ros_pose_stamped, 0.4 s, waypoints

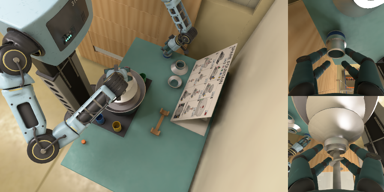R 268 9 282, -33 56 -76, -87 -50 0, 64, tips 19 -39 131, 19 41 131, -19 18 128, -19 -18 128. L 370 390 61, -49 9 -87, -17 -99 0, 39, tips 19 27 131, 19 -28 131, -19 -22 130, -19 22 130. Base. Camera 570 -400 1143, -16 38 -91, 91 42 1
right_pose: {position: {x: 0.2684, y: 0.0092, z: 0.2822}, orientation: {x: -0.813, y: 0.471, z: 0.299, w: 0.170}}
right_gripper: {position: 0.0635}
right_thumb: {thumb_x: 0.0190, thumb_y: -0.0390, thumb_z: 0.1307}
right_index: {index_x: 0.0186, index_y: 0.0407, index_z: 0.1312}
right_middle: {middle_x: -0.0186, middle_y: 0.0184, middle_z: 0.1276}
right_ring: {ring_x: -0.0186, ring_y: -0.0184, ring_z: 0.1279}
left_pose: {position: {x: 0.3704, y: 0.3900, z: 0.0610}, orientation: {x: -0.963, y: 0.080, z: 0.256, w: 0.023}}
left_gripper: {position: 0.0392}
left_thumb: {thumb_x: 0.0188, thumb_y: 0.0274, thumb_z: 0.1313}
left_index: {index_x: 0.0186, index_y: -0.0281, index_z: 0.1315}
left_middle: {middle_x: -0.0186, middle_y: -0.0221, middle_z: 0.1304}
left_ring: {ring_x: -0.0186, ring_y: 0.0222, ring_z: 0.1302}
base: {forward: 0.0000, left: 0.0000, turn_left: 0.000}

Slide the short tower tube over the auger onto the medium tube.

right_pose: {position: {x: 0.2684, y: 0.0094, z: 0.2822}, orientation: {x: -0.813, y: 0.471, z: 0.299, w: 0.170}}
right_gripper: {position: 0.0682}
right_thumb: {thumb_x: 0.0190, thumb_y: -0.0420, thumb_z: 0.1307}
right_index: {index_x: 0.0186, index_y: 0.0424, index_z: 0.1313}
right_middle: {middle_x: -0.0186, middle_y: 0.0414, middle_z: 0.1307}
right_ring: {ring_x: -0.0186, ring_y: -0.0414, ring_z: 0.1310}
left_pose: {position: {x: 0.3704, y: 0.3902, z: 0.0607}, orientation: {x: -0.963, y: 0.080, z: 0.256, w: 0.023}}
left_gripper: {position: 0.0222}
left_thumb: {thumb_x: 0.0188, thumb_y: 0.0091, thumb_z: 0.1259}
left_index: {index_x: 0.0186, index_y: -0.0011, index_z: 0.1230}
left_middle: {middle_x: -0.0186, middle_y: -0.0026, middle_z: 0.1239}
left_ring: {ring_x: -0.0186, ring_y: 0.0028, ring_z: 0.1237}
base: {forward: -0.0001, left: -0.0001, turn_left: 0.000}
